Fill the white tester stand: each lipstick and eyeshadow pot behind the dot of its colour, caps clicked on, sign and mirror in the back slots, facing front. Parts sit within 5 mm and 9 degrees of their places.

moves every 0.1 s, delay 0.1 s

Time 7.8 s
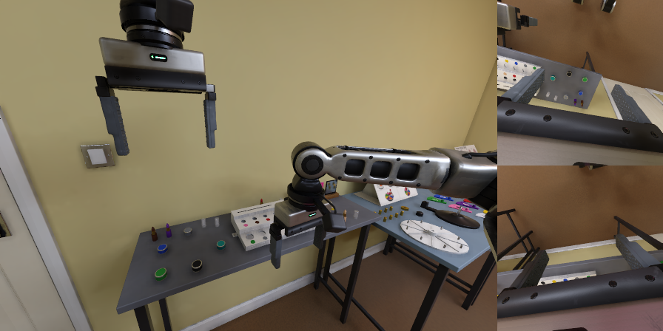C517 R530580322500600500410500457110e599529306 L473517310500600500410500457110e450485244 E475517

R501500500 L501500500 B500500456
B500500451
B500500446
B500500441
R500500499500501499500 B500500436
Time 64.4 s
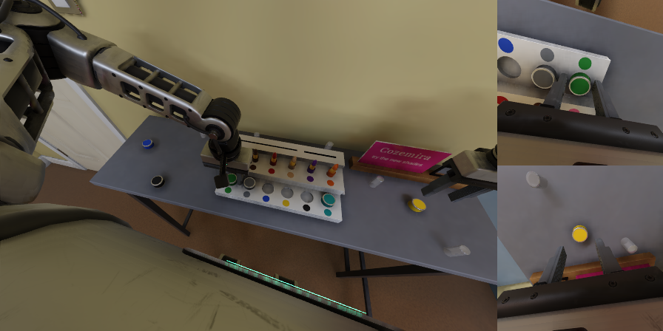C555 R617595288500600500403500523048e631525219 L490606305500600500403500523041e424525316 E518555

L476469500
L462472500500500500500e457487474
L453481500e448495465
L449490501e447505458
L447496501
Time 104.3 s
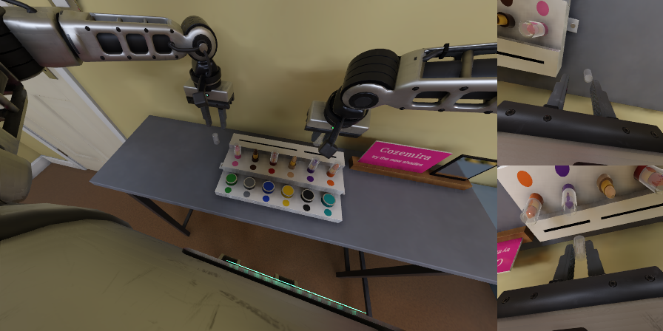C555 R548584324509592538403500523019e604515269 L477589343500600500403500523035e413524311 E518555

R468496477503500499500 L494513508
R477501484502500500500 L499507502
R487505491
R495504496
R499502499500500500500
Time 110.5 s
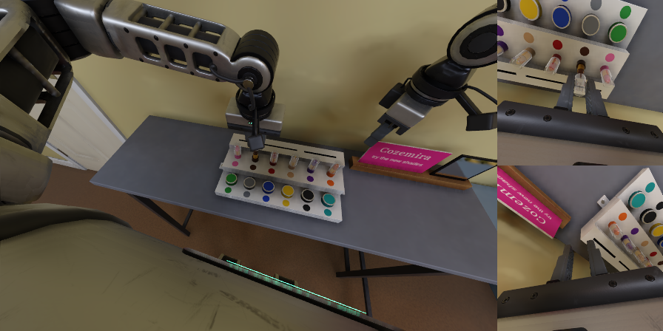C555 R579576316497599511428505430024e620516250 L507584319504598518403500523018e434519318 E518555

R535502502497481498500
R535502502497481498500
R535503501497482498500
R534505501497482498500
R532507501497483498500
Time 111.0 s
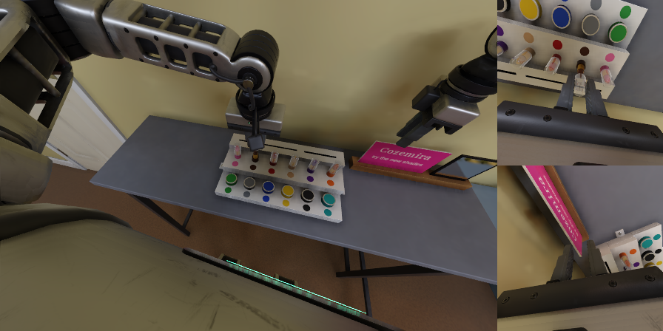C555 R598577317498600504457503410024e622519246 L507584319504598518403500523018e434519318 E518555

R525508501498486498500
R515508501499490498500
R507506500499494499500
hold
hold
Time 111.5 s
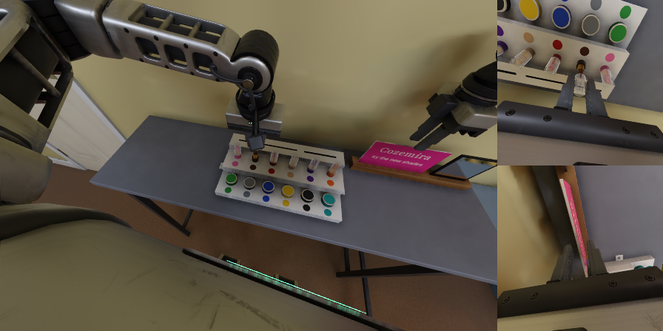C555 R609581317500600500478500402024e623521247 L507584319504598518403500523018e434519318 E518555

hold
R502509502500501499500e499499501 L500508500
R504518503500502499500 L500515500501500500500
R503521502 L500515500
R501518501 L500510500
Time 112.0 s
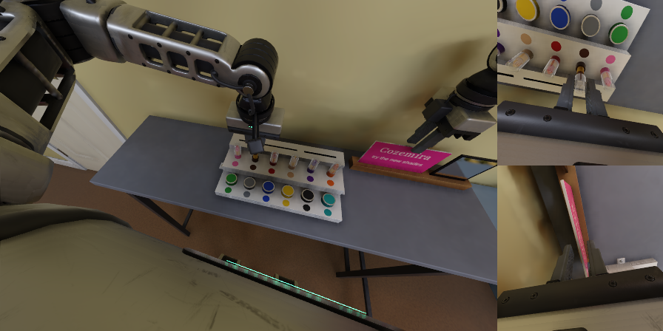C555 R610585318500600500477500403024e622522248 L507587319504598518403500523018e434521319 E518555

R500512500 L500507500499500500500
R499507500 L500505501
L500504503496500501500
L501503504493500502500
L501503502489500503500
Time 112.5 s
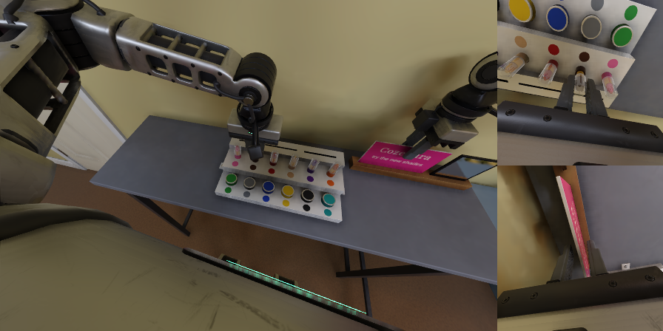C555 R610591318500600500477500403024e622524248 L507591319504599516403500523018e434523319 E518555

L500504500488500503500
L500503500492500501500
L501501500497500500500
hold
hold
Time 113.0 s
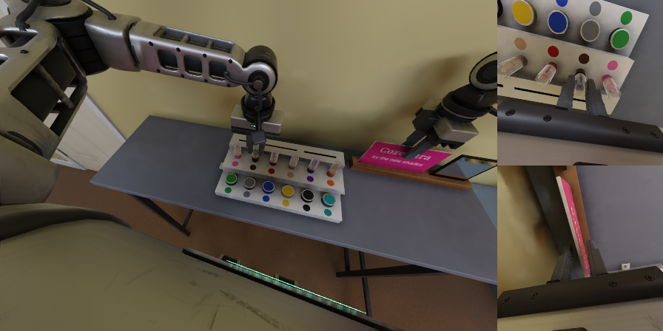C555 R610591318500600500477500403024e622524248 L507592320500600501403500523018e436525319 E518555

hold
L499505500
L499511500
L500513500
L500514500
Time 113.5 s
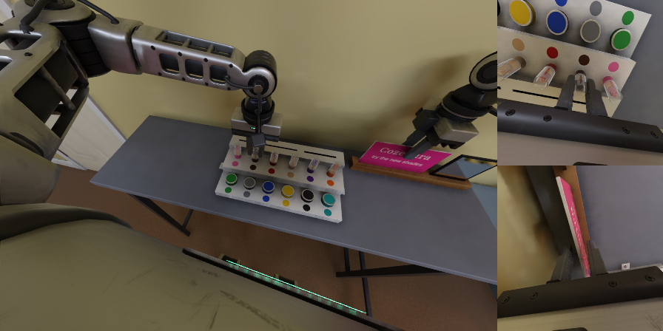C555 R610591318500600500477500403024e622524248 L507594320501600501403500523018e436526320 E518555

L500515500
L499513500
L499504500
L499495499
L500494499e502494500
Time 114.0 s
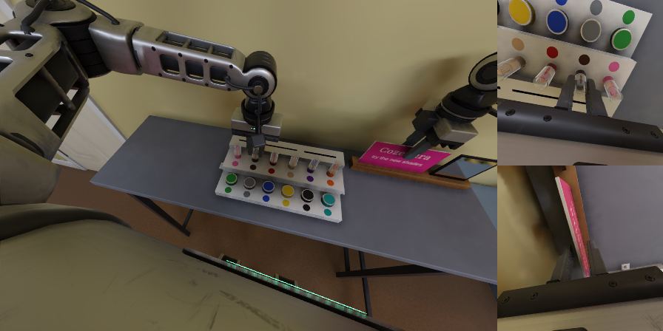C555 R610591318500600500477500403024e622524248 L507594320500600501403500523018e436526319 E518555

L500495500
hold
L500500500
hold
L500500500
L500503500
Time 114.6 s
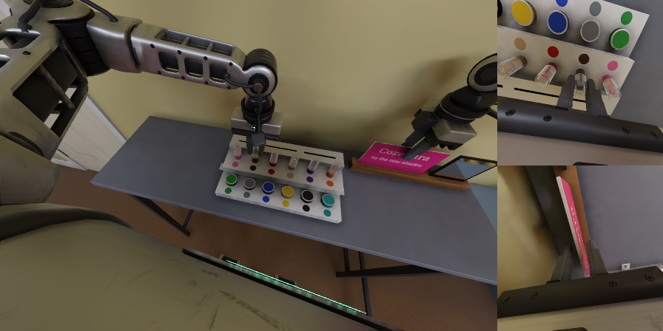C555 R610591318500600500477500403024e622524248 L507593320500600501403500523018e436525319 E518555

L500504500
L500504500
hold
L500501500
R500500500500500500476 L500500500500500500516
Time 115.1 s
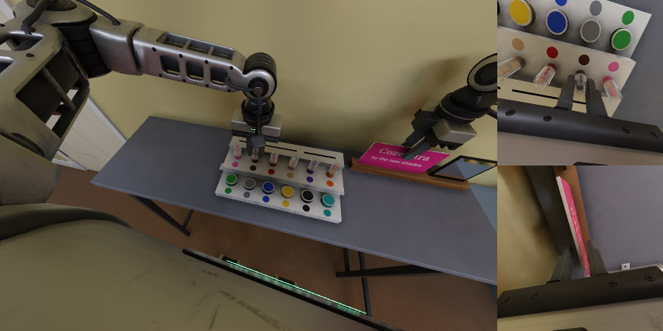C555 R610591318500600500477500403024e622524248 L507595320500600501403500523018e436526320 E518555

hold
hold
hold
hold
R500490500 L500491500
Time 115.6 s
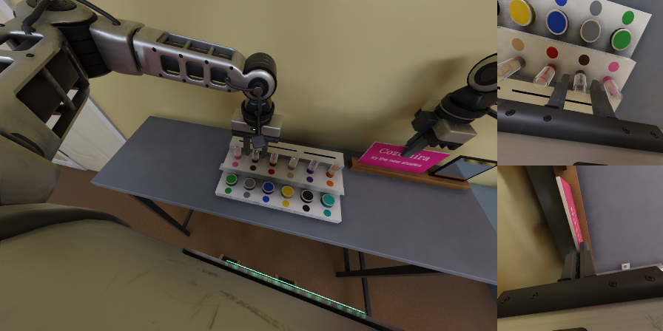C555 R610591318500600500477500403003e622524248 L507595320500600501403500523034e436526320 E518555

R499479500 L499478500500500500513
R487470502 L492464499
R471468504 L482456498
R457474507500500499500 L467467496
R449484508e486489519 L453485495
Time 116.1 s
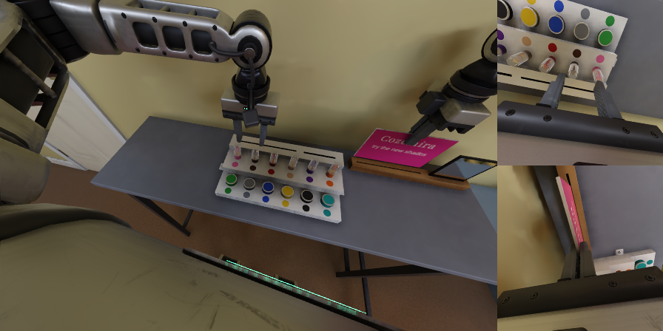C555 R602579319501600500477500403003e621520249 L502579320501600501403500523047e431520318 E518555

R445492509e482490523 L445499495499500501500e448501477
R444495509e480492525 L444504494
R445496508500500500500 L444506493
R445497508 L444507494
R445497508500500499500 L444507494
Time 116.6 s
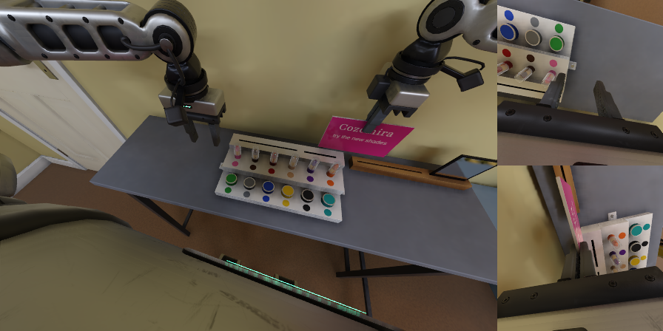C555 R573574324502600500476500403003e611515261 L473578316500600500403500523047e404520304 E518555

R445496509e468494527 L444506494
R445496509e465494526 L446507494
R445496508500500500500e462496525 L450509495
R445497508e460498523 L463512496
R445497509500500500500e457498521 L479513497
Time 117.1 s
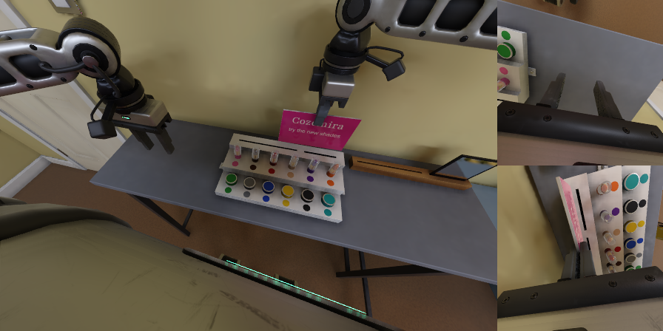C555 R543572328503600499476500403003e594513276 L445582313500600500403500523047e383528279 E518555

R447499509 L492509499
R451502508
R463505505500500500500
R478507503
R490506502
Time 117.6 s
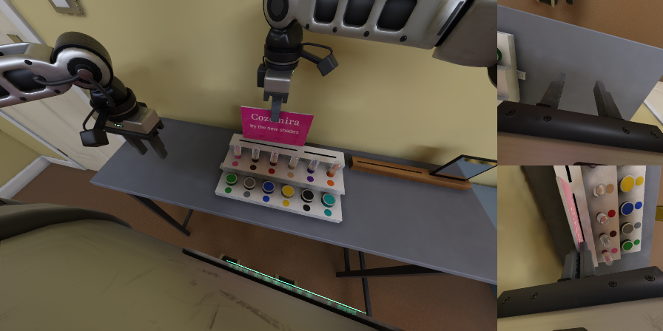C555 R518573331504600499476500403003e572514284 L441586312500600500403500523047e381529273 E518555

hold
hold
hold
R500502500
R500504500500500499500
R500504500
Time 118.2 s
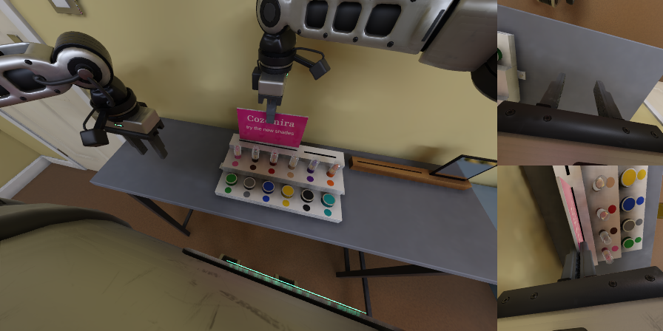C555 R517575332503600499476500403003e569515285 L441585312500600500403500523047e381529273 E518555

R500503499
R500503498
R500502497
R499502496
R499502496
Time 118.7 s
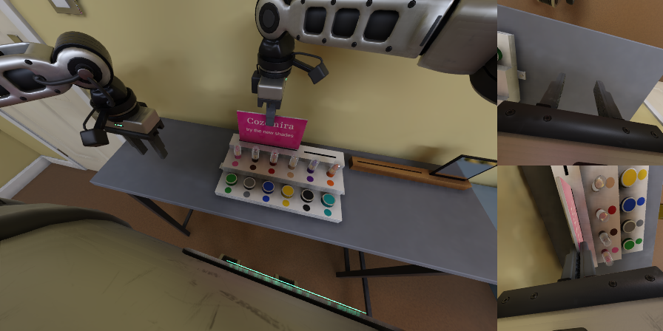C555 R517576331504600500476501403003e570516285 L441585312500600500403500523047e381529273 E518555

R498501498
R498501500
R497502502
R497502503
R499503502499500501500
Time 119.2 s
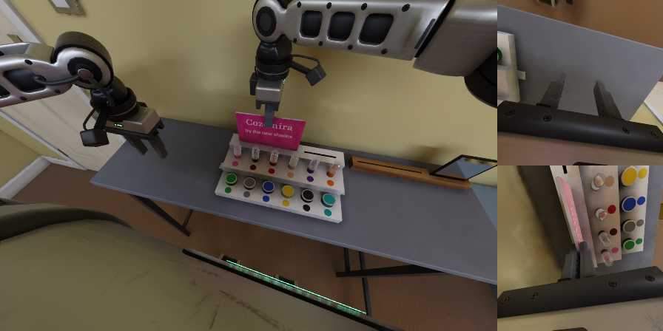C555 R516577331504600499476501403003e569516285 L441585312500600500403500523047e381529273 E518555

R501504501500500502500
R502506500501500503500e508499498
R503506499501500503500e509499498
R502504499e505500499
Re502502500
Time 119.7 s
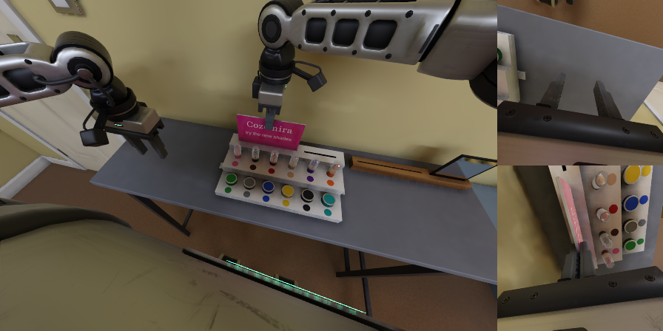C555 R517580331501600500476500403003e571517285 L441585312500600500403500523047e381529273 E518555

hold
hold
R500502500
R500504500
R500504500
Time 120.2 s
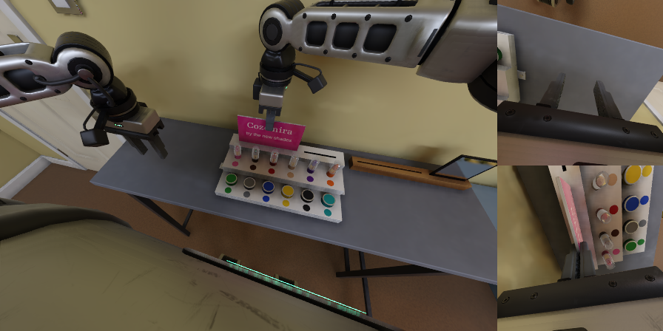C555 R517580331501600500476500403003e571518285 L441585312500600500403500523047e381529273 E518555

R500503500500500500521
R500502500
hold
hold
R500498500
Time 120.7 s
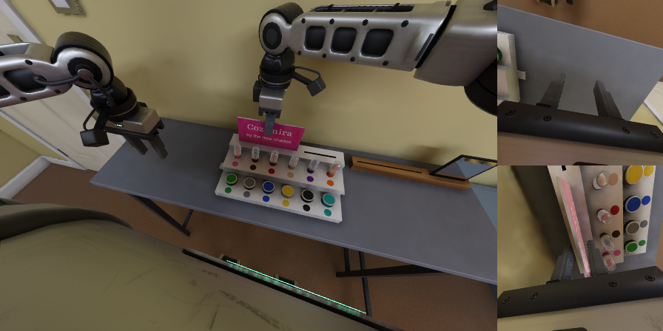C555 R517582331501600500476500403024e571518285 L441586312500600500403500523047e381529273 E518555

R500488500
R503477500
R520475497
R538480493e533486488
R550490491e543491483
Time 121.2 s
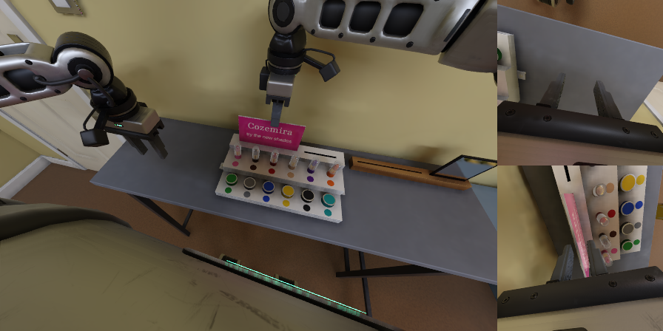C555 R522573330501600500476500403024e574515284 L441586312500600500403500523047e381529273 E518555

R554497490e545497480
R556502490500499500500e544501478
R556503490e541501476
R556503490e537503475
R556503491e534505474
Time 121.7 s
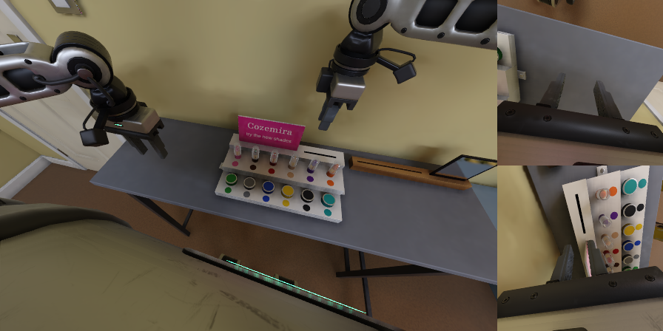C555 R551572325500600500477500403024e597513273 L441585312500600500403500523047e381529273 E518555

R556503491e531505473
R555503490e528504472
R556503490e525504472
R556503490e523504471
R556503490e520505473
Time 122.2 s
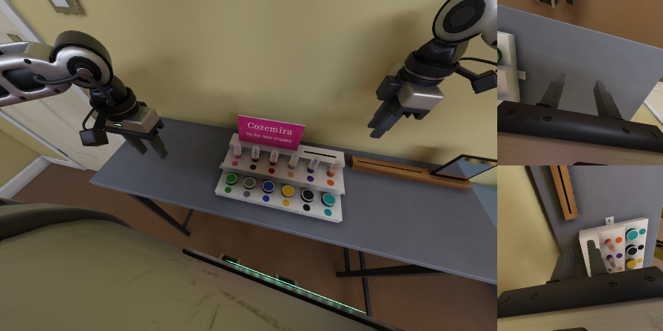C555 R582574320500600500477500403024e614515258 L441585312500600500403500523047e381529273 E518555

R555503491e517506474
R555503491e514507477
R556503490e512506478
R556503490500499500500e509503482
R556503490
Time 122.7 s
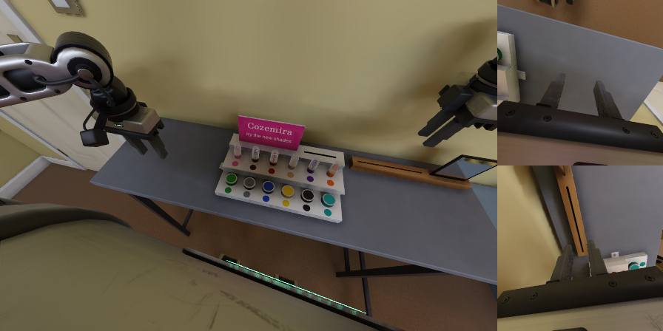C555 R612575315500600500477500403024e623518245 L441585312500600500403500523047e381529273 E518555

R555503491
R555504491
R553506491
R548508492
R534510494
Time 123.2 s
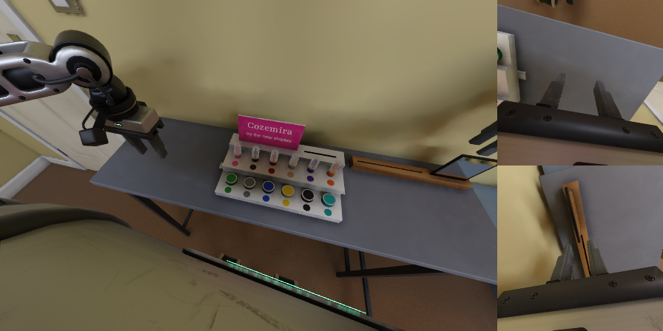C555 R641577310500600500478500402024e626521240 L441585312500600500403500523047e381529273 E518555

R519510497
R507506499
R502502500
Re500497501
hold
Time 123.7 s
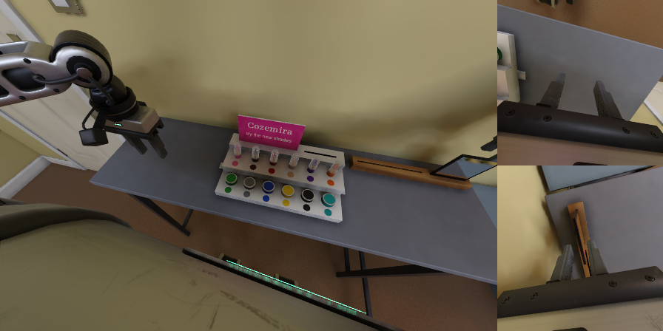C555 R648581309500600500478500402024e626523240 L441585312500600500403500523047e381529273 E518555

hold
R499510500
R499519500500501500500
R500521500
R500517500
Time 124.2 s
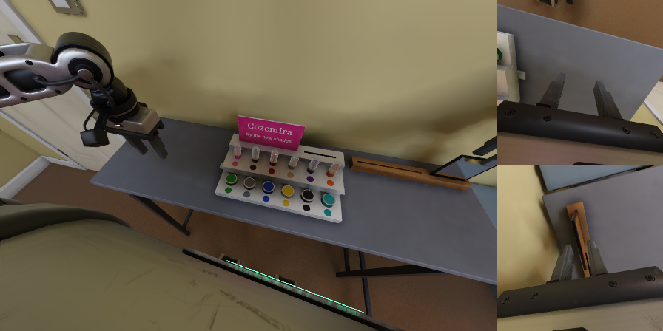C555 R648586309500600500477500403024e626525240 L441586312500600500403500523047e381529273 E518555

R500512500
R500507500
hold
hold
R500500500500500500476
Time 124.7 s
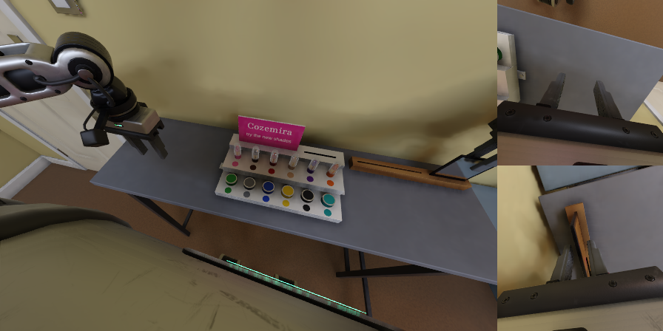C555 R648591309500600500477500403024e626527241 L441586312500600500403500523047e381529273 E518555

hold
hold
hold
R500498500
R500488500
R497478501
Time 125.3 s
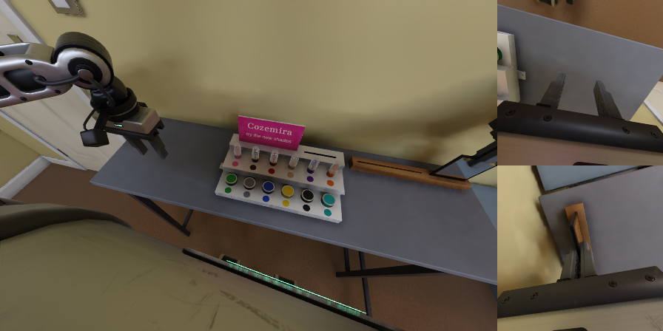C555 R648590309500600500477500403004e626527241 L441586312500600500403500523047e381529273 E518555

R481474503e500485496
R462477506500500499500e500485495
R451483507
R447489508
R446493508500500500500
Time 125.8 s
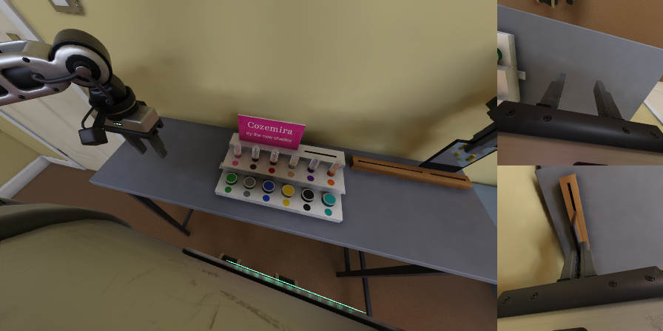C555 R632578311502600500477500403004e626520239 L441585312500600500403500523047e381529273 E518555

R445494508499500499500
R445494508e492492517
R445494509e490491519
R445494509500500500500e488491521
R445494508500500499500
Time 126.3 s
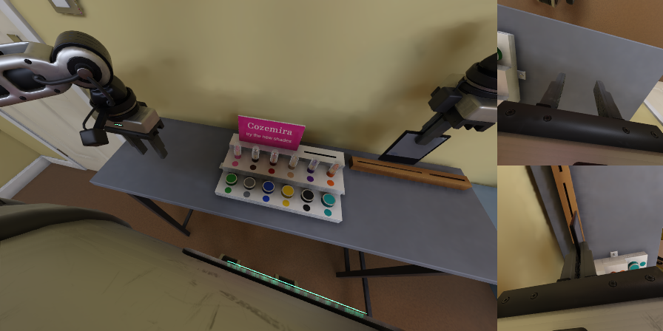C555 R602575316503600499477500403004e622517246 L441585312500600500403500523047e381529273 E518555

R446494508
R446495508
R446495509499500499500
R445495509e473493530
R448497508e472492527
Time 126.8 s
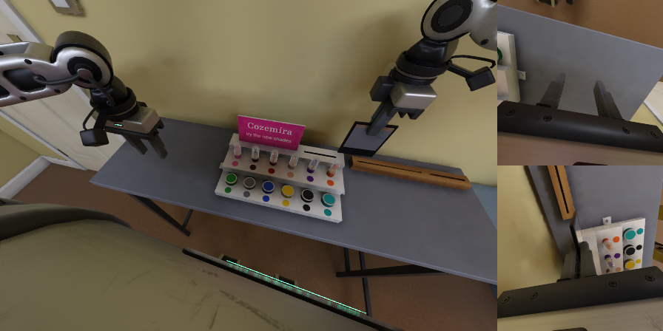C555 R573573320505600498477500403004e613515260 L441585312500600500403500523047e381529273 E518555

R454500507e474495523
R467505505500500500500
R480507503
R492505501
hold
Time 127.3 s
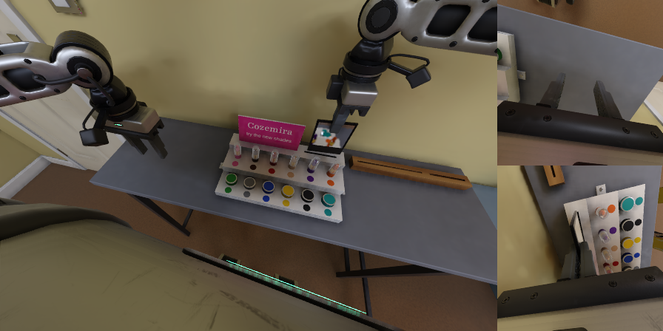C555 R555574323506600498477500403004e601513271 L441585312500600500403500523047e381529273 E518555

hold
R501502501500501500500
R501505501
R500505500
R500504500
R499502499
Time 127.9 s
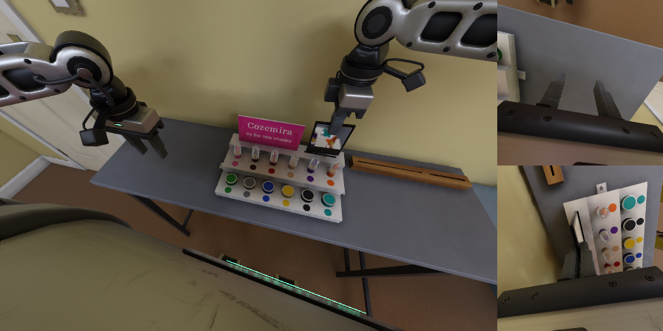C555 R555576323506600498476500403004e600514271 L441585312500600500403500523047e381529273 E518555

R499502497
R499502496
R499503496
R499503498
R498502500
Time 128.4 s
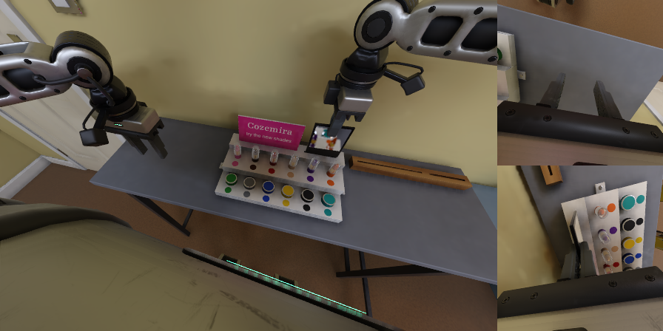C555 R554576322506600499476501403004e601514271 L441585312500600500403500523047e381529273 E518555

R497502502
R497502503
R500502502500500501500
R501504500501500503500
R503505499502500505500
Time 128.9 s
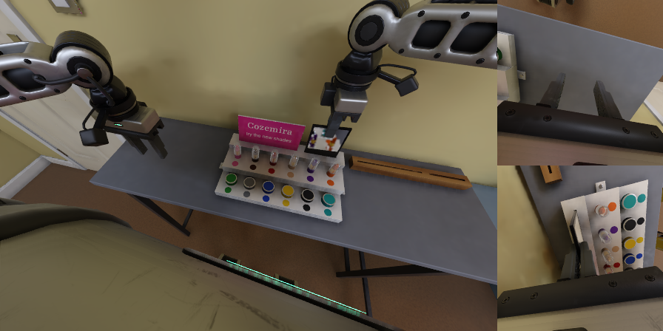C555 R554578323506600498476499403004e600515272 L441585312500600500403500523047e381529273 E518555

R504505499502500505500
R503504500
hold
R500500500
hold
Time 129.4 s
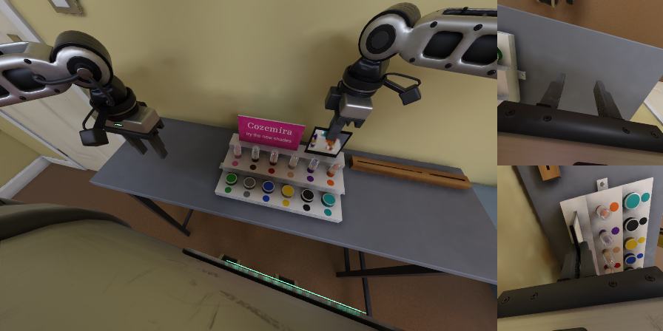C555 R555580322500600500476500403004e604517270 L441585312500600500403500523047e381529273 E518555

hold
R500502500
R500504500
R500505500
R500503500500500500520
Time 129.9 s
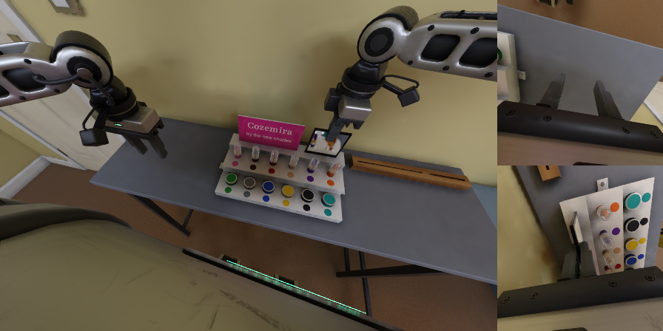C555 R555581322500600500476500403004e604518270 L441585312500600500403500523047e381529273 E518555

hold
R500501500
hold
R500499500
R500491500
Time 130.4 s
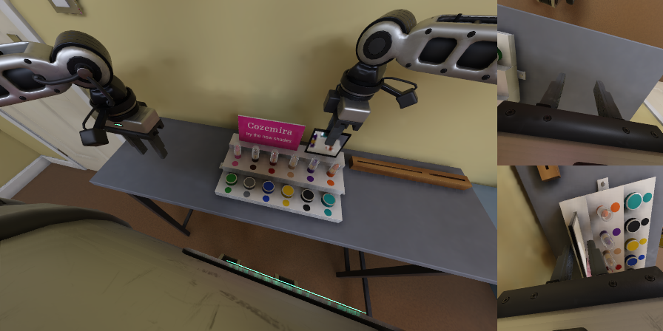C555 R555582322500600500476500403024e604518270 L441585312500600500403500523047e381529273 E518555

R500480499500500500540
R502468494500500500540e503482493
R505462487500500500537e508479487
R509467474e516482479
R512478462 L500500500
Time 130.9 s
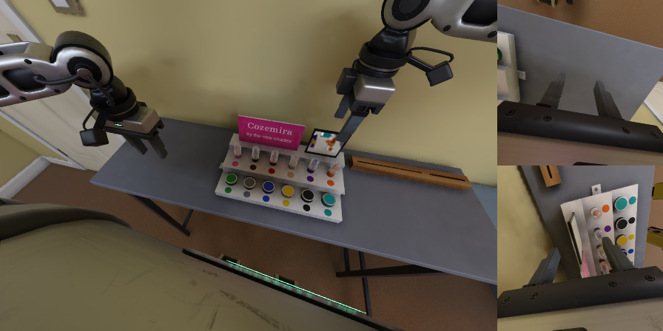C555 R556568318500600501476501403070e605512267 L441585312500600500403500523047e381529273 E518555

R514485456
R514488455
R513492457
R512497462
R508502474
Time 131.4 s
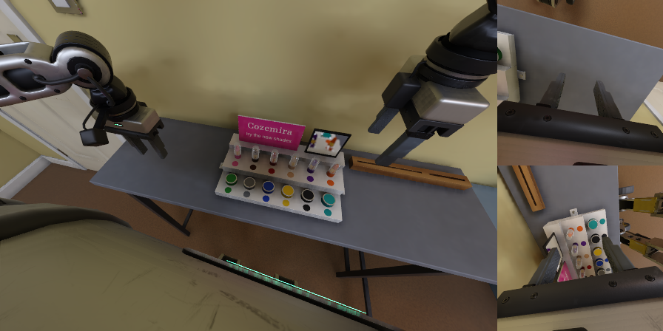C555 R563561296500600501476501403070e618509251 L441585312500600500403500523047e381529273 E518555

R504506486
R501506495
hold
hold
hold
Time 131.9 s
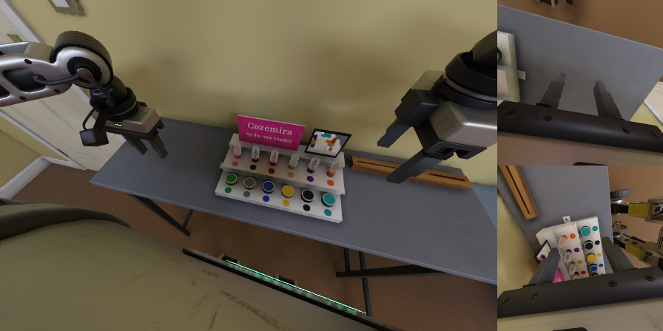C555 R565562290500600500476500403070e621510245 L441585312500600500403500523047e381529273 E518555

hold
hold
hold
hold
hold
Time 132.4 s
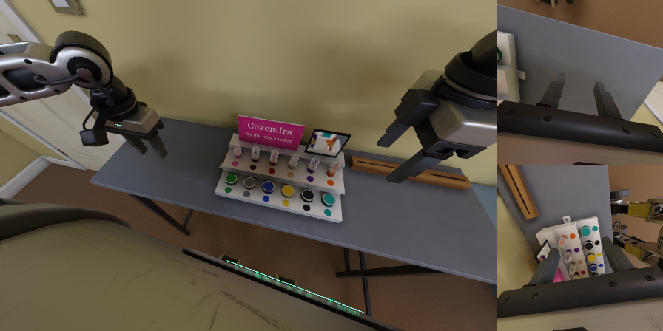C555 R565562290500600500476500403070e621510245 L441585312500600500403500523047e381529273 E518555

hold
hold
hold
hold
hold
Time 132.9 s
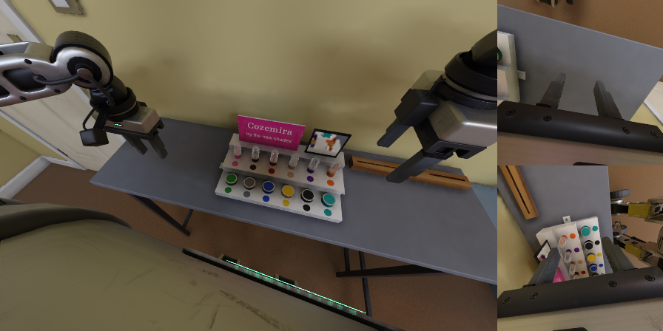C555 R565562290500600500476500403070e621510245 L441585312500600500403500523047e381529273 E518555

hold
hold
hold
hold
hold
